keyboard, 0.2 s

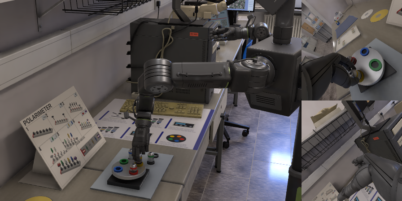R 311 400 1893, -89 15 -42, -42 6 91, 81, tips 13 -10 103, 18 89 104, 3 90 105, -11 90 102, -24 88 86. L -47 774 1403, 4 100 9, 21 -9 97, 19, tips 13 -24 105, 20 -55 105, 5 -56 105, -9 -36 47, -19 -35 43. Base. Camera 871, 0 36 93, 100 0 0

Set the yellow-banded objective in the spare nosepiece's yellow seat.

L> s1 e12 x15
